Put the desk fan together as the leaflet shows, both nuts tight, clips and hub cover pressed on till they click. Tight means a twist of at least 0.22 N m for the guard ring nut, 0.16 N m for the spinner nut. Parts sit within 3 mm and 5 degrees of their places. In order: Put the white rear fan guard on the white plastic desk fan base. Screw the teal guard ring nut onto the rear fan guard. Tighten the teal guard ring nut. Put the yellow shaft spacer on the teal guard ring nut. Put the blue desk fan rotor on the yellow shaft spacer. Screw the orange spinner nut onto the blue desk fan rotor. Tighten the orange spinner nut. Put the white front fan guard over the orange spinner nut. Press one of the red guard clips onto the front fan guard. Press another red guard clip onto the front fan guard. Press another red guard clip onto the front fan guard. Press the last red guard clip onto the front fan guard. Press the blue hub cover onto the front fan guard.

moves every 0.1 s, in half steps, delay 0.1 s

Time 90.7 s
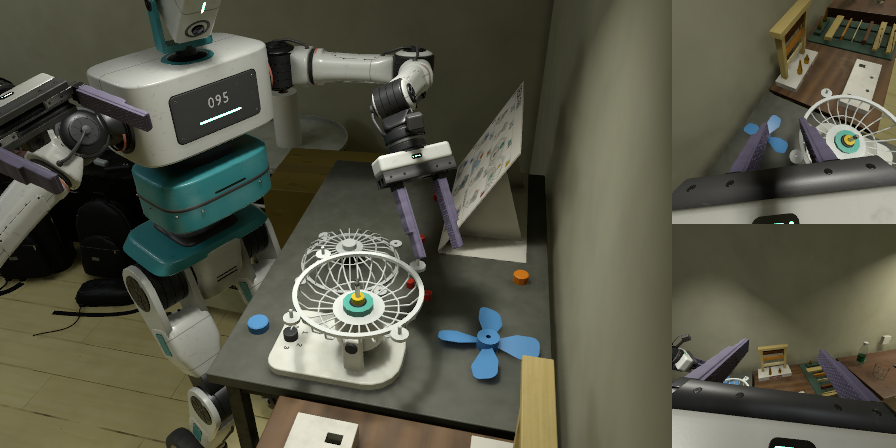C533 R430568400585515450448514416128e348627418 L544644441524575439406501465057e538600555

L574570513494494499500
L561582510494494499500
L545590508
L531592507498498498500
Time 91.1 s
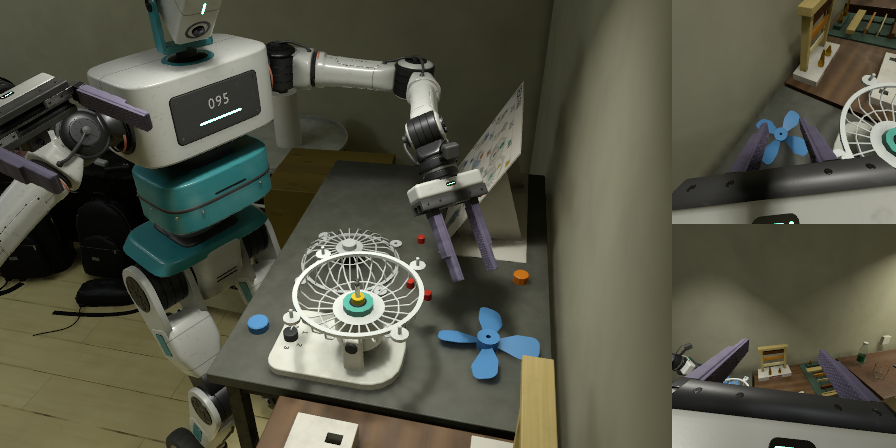C533 R430568400585515450448514416128e348627418 L555660443526573437408500462057e539609560

L518580502
L510564501
L502544500
L500526500
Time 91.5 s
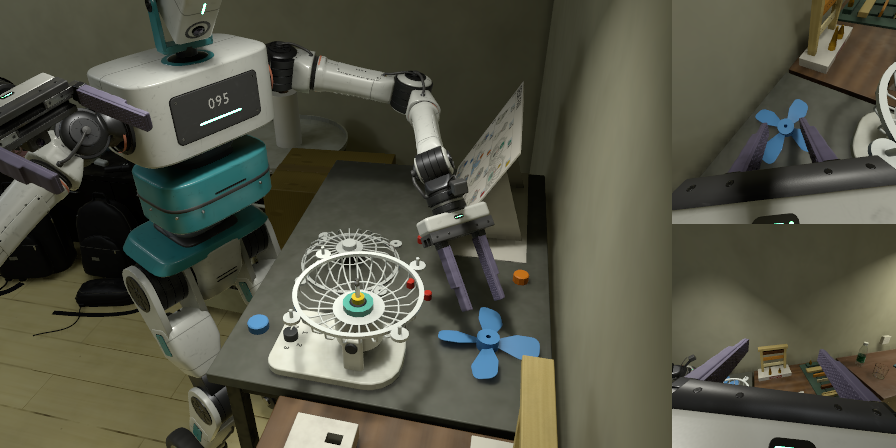C533 R430568399585515450448514416128e348627418 L558674443527573437408500461057e537616560

L500512500
hold
hold
hold
L503516490
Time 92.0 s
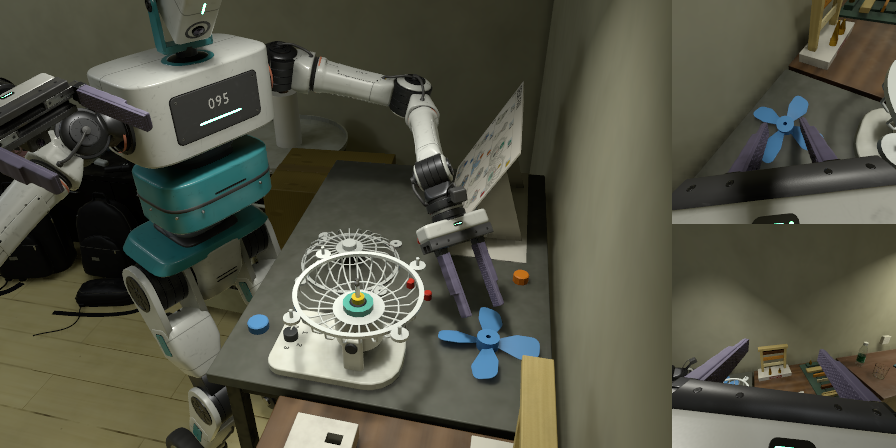C533 R430568399585515450448514416128e348627418 L558676443527573437408500461057e537617560

L508532479498504502500e494508479
L510542475
L510538477500502500500
L504530483
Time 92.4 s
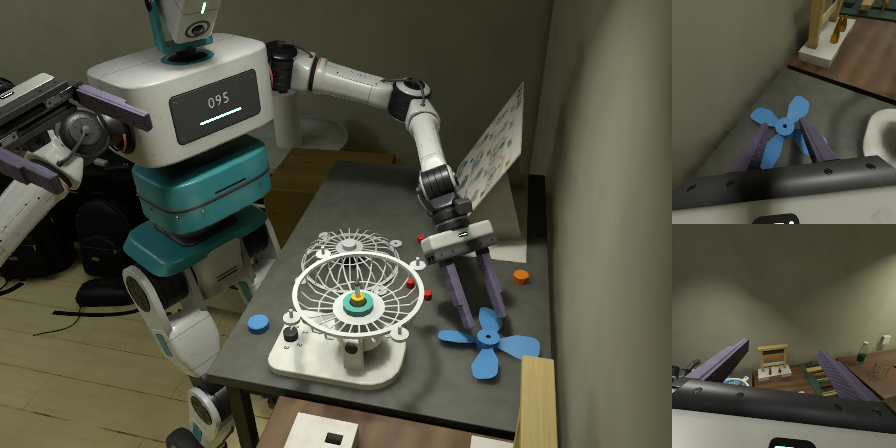C533 R430568399585515450448514416128e348627418 L560684438525573436407499463057e535619554

L505516489
hold
L500502498
hold
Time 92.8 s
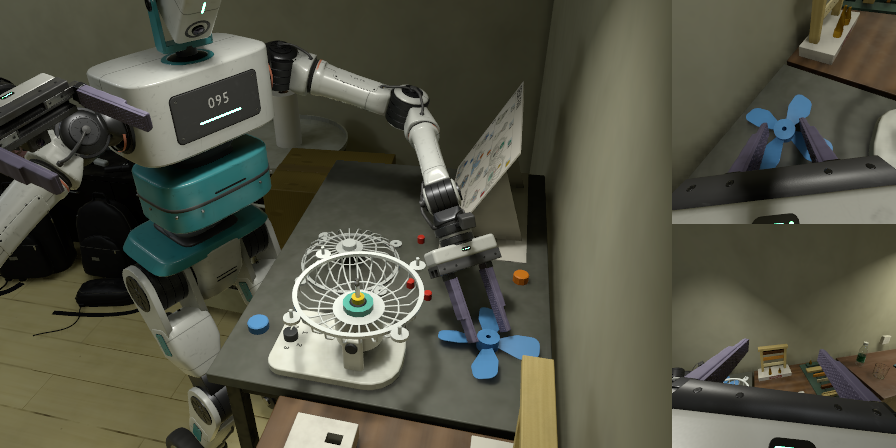C533 R430568399585515450448514416128e348627418 L560686437525573436407500463057e535621553

hold
L500500500500502500460
L500502500500502500460
L502500502500500500460
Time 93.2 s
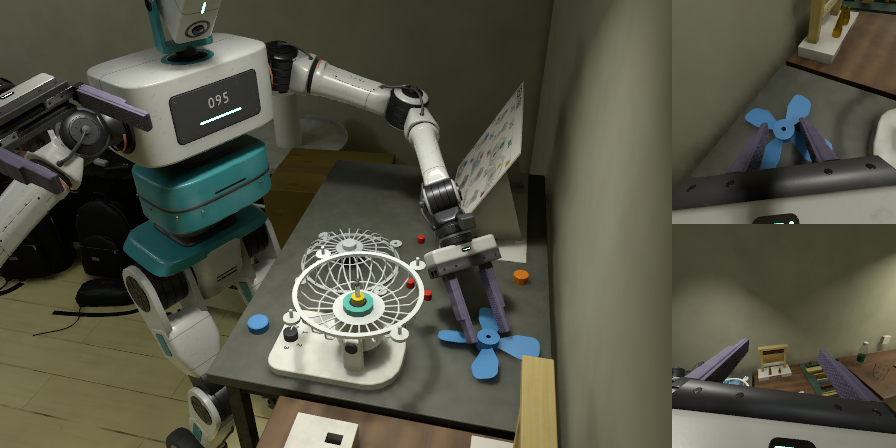C533 R430568399585515450448514416128e348627418 L560686437524573436407500464038e535621553

L500500500500500500460
L500502500500500498490
L500500500500500500490
L500500500500500500490
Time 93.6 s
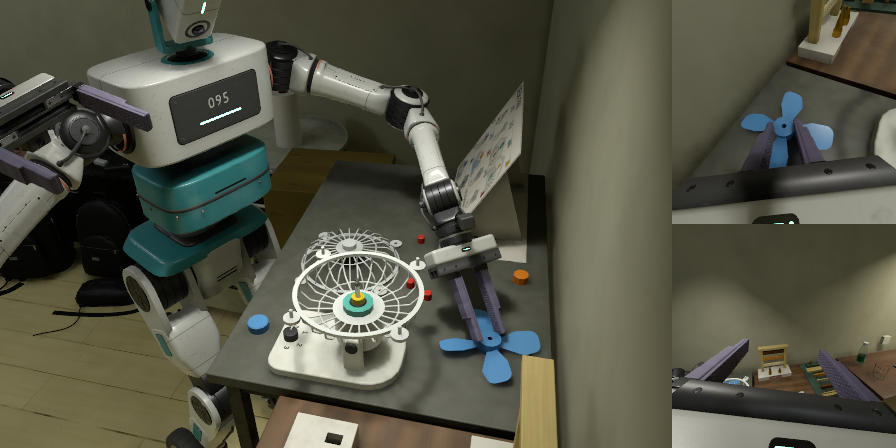C533 R430568399585515450448514416128e348627418 L560686437525572436407500464036e535621553

L500500500
hold
hold
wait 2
L500474500
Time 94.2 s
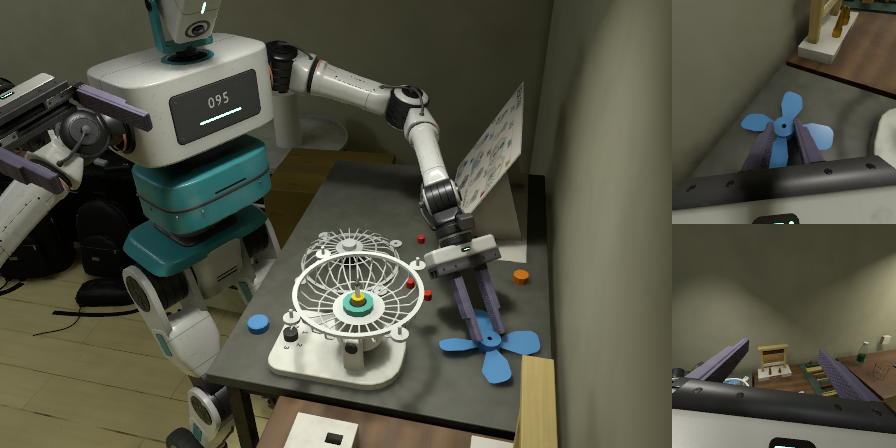C533 R430568399585515450448514416128e348627418 L560686437525572436407500464036e535621553

L500446500
L498416496
L495402492
L493392489e509446493
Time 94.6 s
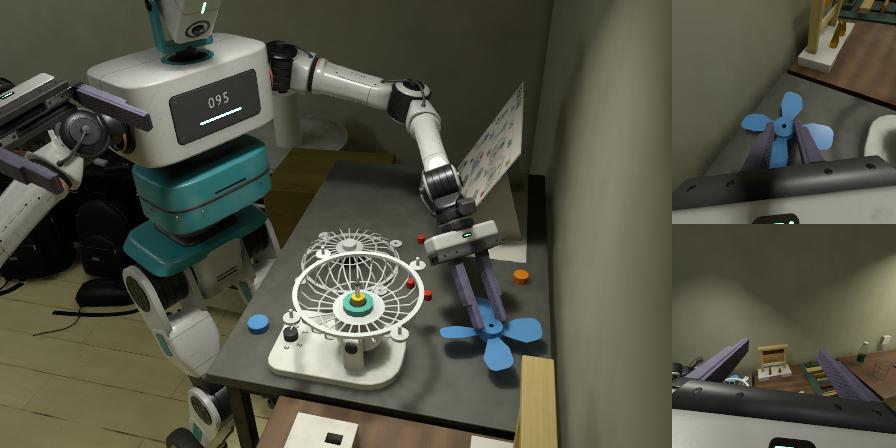C533 R430568399585515450448514416128e348627418 L560673436525572436407500464036e537614554

L490392485e507442485
L488396481
L481398476
L475400468
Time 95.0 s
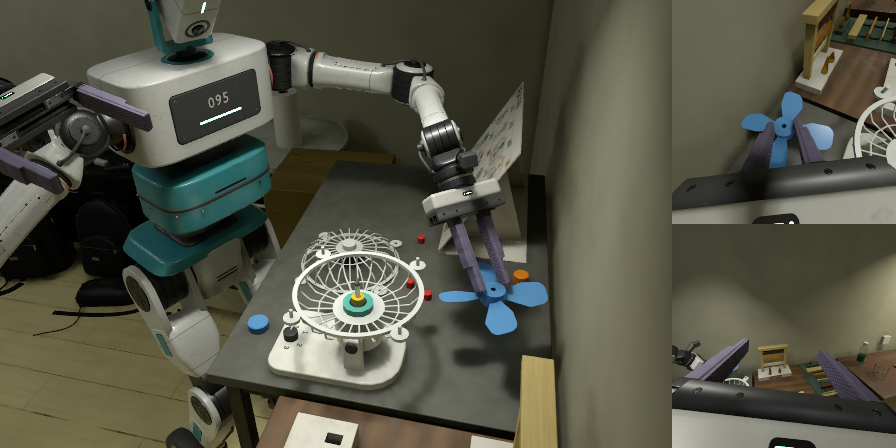C533 R430568399585515450448514416128e348627418 L558650433525573436407500464036e537602550

L468404465
L458412460
L447418457500500500500
L431436457
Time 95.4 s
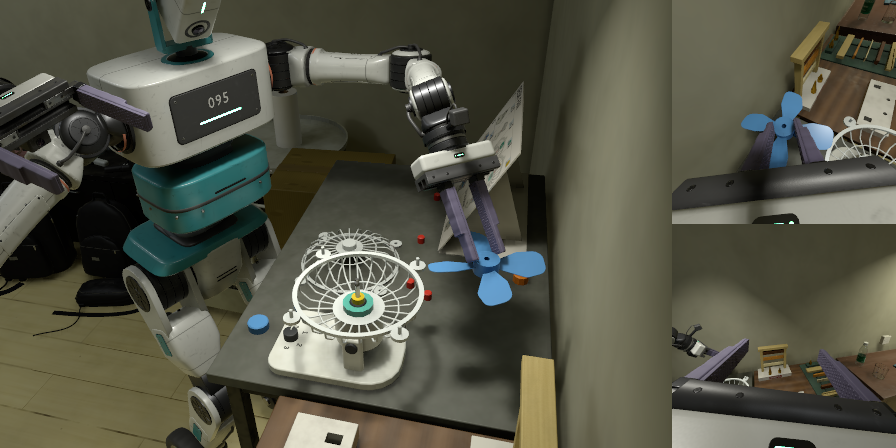C533 R430568399585515450448514416128e348627418 L549629425525573436407500464036e534593540

L416456462
L405484475
L401508494
L403528514
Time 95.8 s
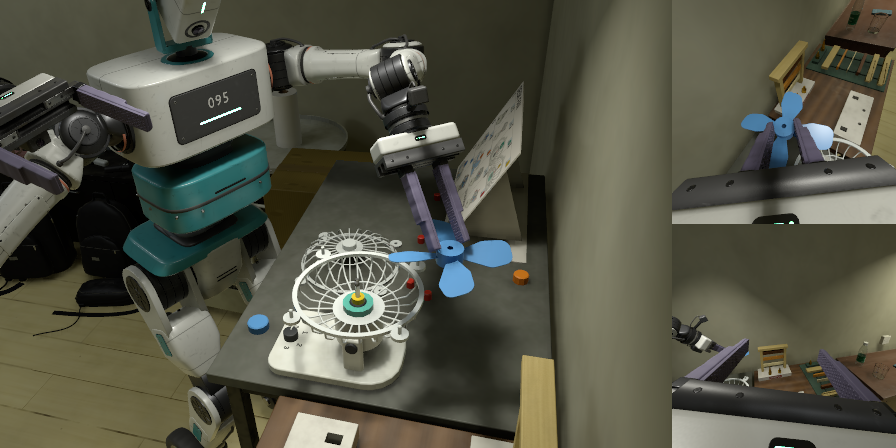C533 R430568399585515450448514416128e348627418 L531622418525573436407500464036e529589533

L408542529
L418550540e507512509
L428550547e507510511
L442544548
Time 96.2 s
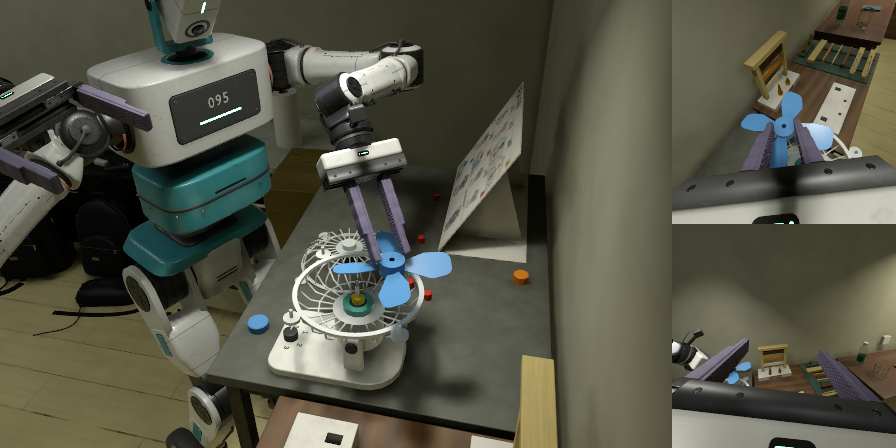C533 R430568399585515450448514416128e348627418 L511631425525572435407500464036e530591534

L456536543
L473524529
L486516518
L495506509
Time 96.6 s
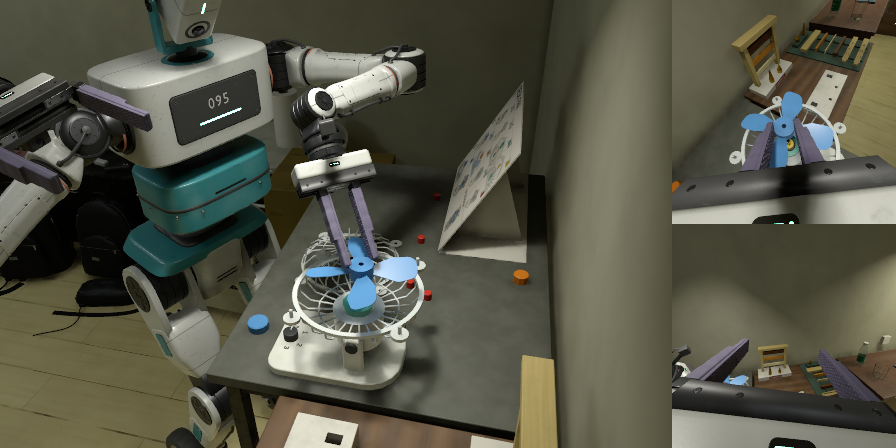C533 R430568400585515450448514416128e348627418 L503638433525572436407500464036e532594536

hold
hold
hold
L498500500
hold
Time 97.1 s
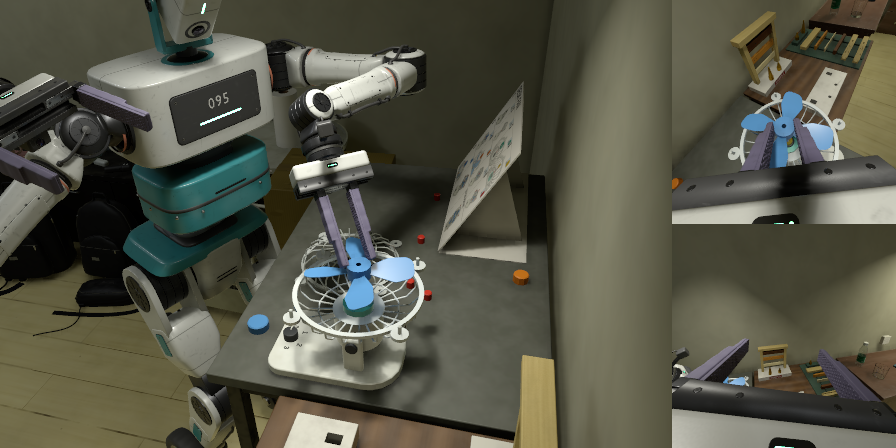C533 R430568399585515450448514416128e348627418 L503638433525573436407500464036e532594536

L500500500
hold
L500500500
L500500500500506500500
L498502502500512500500
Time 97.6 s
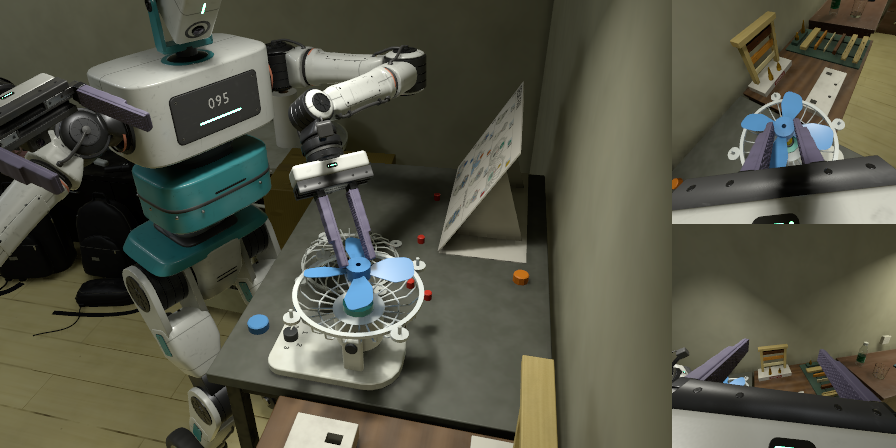C533 R430568399585515450448514416128e348627418 L502638433524573435406500466036e532594536

L498504504500516500500
L498504504500516500500
L498502502500516500500
L498502502500516500500
